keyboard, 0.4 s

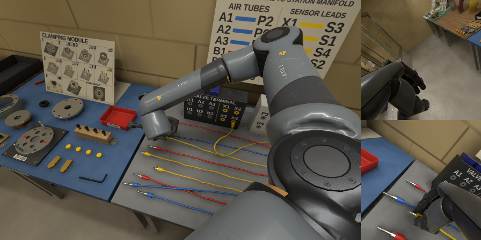R -60 569 425, -7 100 4, 35 -1 94, 7, tips 16 34 124, 24 57 125, 6 58 124, -13 42 57. L -542 103 -218, -1 100 0, 99 1 -14, 22, tips 16 -28 124, 25 -66 124, 6 -66 124, -13 -40 66. Base. Head -35 48. Camera 612, 0 74 67, 100 0 0

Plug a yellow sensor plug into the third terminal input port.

R> d7 r31 s7 k1 e9 j2 x7
